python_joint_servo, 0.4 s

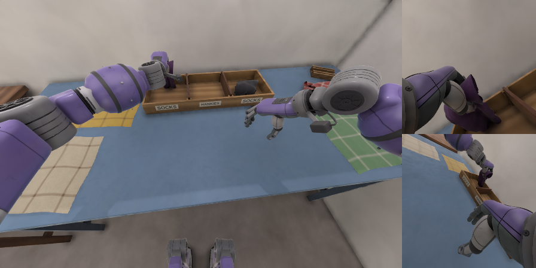R joints 77 70 -50 126 75 -60 5, 451 -191 102, 0 0 -100, 70 72 0, 62, tips 15 8 125, 21 86 125, 4 86 126, -13 86 122. L joints 101 30 -79 73 -1 -48 83, 780 158 124, 60 6 -79, -79 -8 -61, 22, tips 15 -28 125, 21 -65 125, 4 -65 125, -13 -60 121. Torso joints 361. Base. Head 0 54. Camera 179 0 451, 59 0 -81, 0 -100 0
right.servo_j([1.352, 1.220, -0.864, 2.196, 1.310, -1.050, 0.084])
right.gripper.move(0.062)
right.move_thumb(0.015, 0.008, 0.125)
right.move_index(0.021, 0.086, 0.125)
right.move_middle(0.004, 0.086, 0.126)
right.move_ring(-0.013, 0.086, 0.122)
left.servo_j([1.756, 0.522, -1.381, 1.270, -0.010, -0.836, 1.440])
left.gripper.move(0.022)
left.move_thumb(0.015, -0.028, 0.125)
left.move_index(0.021, -0.065, 0.125)
left.move_middle(0.004, -0.065, 0.125)
left.move_ring(-0.013, -0.060, 0.121)
torso.move(0.361)
base.move(0.000, 0.000, 0.000)
head.move(-0.001, 0.943)

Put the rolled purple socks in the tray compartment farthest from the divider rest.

right.gripper.move(0.063)
left.servo_j([1.728, 0.567, -1.387, 1.384, 0.152, -0.929, 1.354])
left.gripper.move(0.019)
left.move_thumb(0.015, -0.030, 0.124)
left.move_index(0.021, -0.063, 0.125)
head.move(-0.002, 0.942)
